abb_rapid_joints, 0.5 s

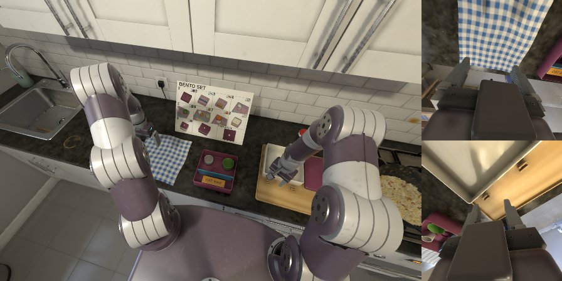R joints 1 26 38 101 1 14 30, 396 -194 87, 1 0 -100, -53 -85 -1, 54. L joints 35 35 12 100 0 34 -36, 394 426 167, 0 0 -100, 0 -100 0, 94. Torso joints 871. Base. Camera 14 19 828, 57 15 -81, 25 -97 0
T_ROB_R: MoveAbsJ [1.2,26.3,38.2,100.8,0.9,13.9,30.2], vmax, fine, tool0;
T_ROB_R: g_MoveTo 54.0;
T_ROB_L: MoveAbsJ [35.5,35.0,11.7,99.8,0.1,33.6,-35.6], vmax, fine, tool0;
T_ROB_L: g_MoveTo 94.0;
Set_torso [871.3];
Set_base [0.0,0.0,0.0];

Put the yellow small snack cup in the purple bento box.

T_ROB_R: MoveAbsJ [22.9,26.5,37.9,100.8,0.6,13.9,2.6], vmax, fine, tool0;
T_ROB_R: g_MoveTo 48.0;
T_ROB_L: MoveAbsJ [35.4,35.0,11.7,99.9,0.1,33.5,-35.5], vmax, fine, tool0;
